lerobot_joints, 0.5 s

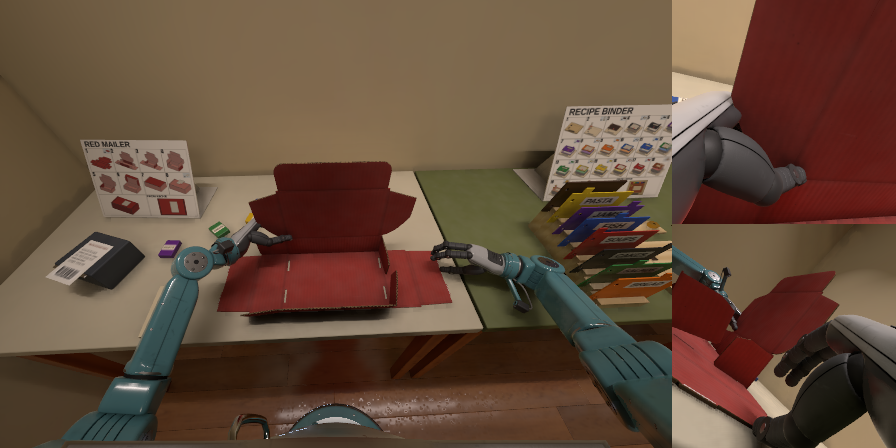R joints 31 35 -17 44 132 -88 -112, 478 -277 35, 25 76 -60, 18 58 80, 44, tips 14 18 124, 21 76 126, 4 77 125. L joints 12 14 -4 97 63 -47 20, 527 127 87, 15 -88 -45, -99 -14 -6, 0, tips 18 -41 123, 21 -52 126, 4 -53 125. Torso joints 331. Base. Head 0 48. Camera 137 -1 566, 67 0 -74, 0 -100 0
{"right_j1.pos": 30.8, "right_j2.pos": 34.5, "right_j3.pos": -16.8, "right_j4.pos": 43.7, "right_j5.pos": 132.1, "right_j6.pos": -87.5, "right_j7.pos": -112.0, "right_grip.pos": 46, "right_thumb_x.pos": 14.3, "right_thumb_y.pos": 17.9, "right_thumb_z.pos": 124.1, "right_index_x.pos": 20.9, "right_index_y.pos": 76.5, "right_index_z.pos": 125.5, "right_middle_x.pos": 4.4, "right_middle_y.pos": 77.0, "right_middle_z.pos": 125.3, "left_j1.pos": 12.4, "left_j2.pos": 13.9, "left_j3.pos": -3.9, "left_j4.pos": 97.3, "left_j5.pos": 63.1, "left_j6.pos": -47.0, "left_j7.pos": 19.9, "left_grip.pos": 0, "left_thumb_x.pos": 18.3, "left_thumb_y.pos": -41.2, "left_thumb_z.pos": 122.8, "left_index_x.pos": 21.4, "left_index_y.pos": -52.1, "left_index_z.pos": 126.1, "left_middle_x.pos": 3.6, "left_middle_y.pos": -53.0, "left_middle_z.pos": 124.6, "t1.pos": 331.1, "forward.pos": 0.0, "left.pos": 0.0, "turn_left.pos": 0.0, "pan.pos": 0.0, "tilt.pos": 48.0}

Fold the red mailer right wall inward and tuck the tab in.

{"right_j1.pos": 29.7, "right_j2.pos": 34.2, "right_j3.pos": -15.1, "right_j4.pos": 45.5, "right_j5.pos": 134.0, "right_j6.pos": -88.2, "right_j7.pos": -110.8, "right_grip.pos": 53, "right_thumb_x.pos": 17.5, "right_thumb_y.pos": 12.2, "right_thumb_z.pos": 124.7, "right_index_x.pos": 20.8, "right_index_y.pos": 76.6, "right_index_z.pos": 125.5, "right_middle_x.pos": 4.3, "right_middle_y.pos": 77.4, "right_middle_z.pos": 125.0, "left_j1.pos": 12.0, "left_j2.pos": 13.8, "left_j3.pos": -4.3, "left_j4.pos": 96.1, "left_j5.pos": 62.6, "left_j6.pos": -47.3, "left_j7.pos": 19.3, "left_grip.pos": 0, "left_thumb_x.pos": 20.2, "left_thumb_y.pos": -73.3, "left_thumb_z.pos": 104.7, "left_index_x.pos": 18.4, "left_index_y.pos": -24.3, "left_index_z.pos": 111.5, "left_middle_x.pos": 5.0, "left_middle_y.pos": -40.9, "left_middle_z.pos": 118.2, "t1.pos": 330.3, "forward.pos": 0.1, "left.pos": 0.0, "turn_left.pos": 0.0, "pan.pos": -0.2, "tilt.pos": 48.0}
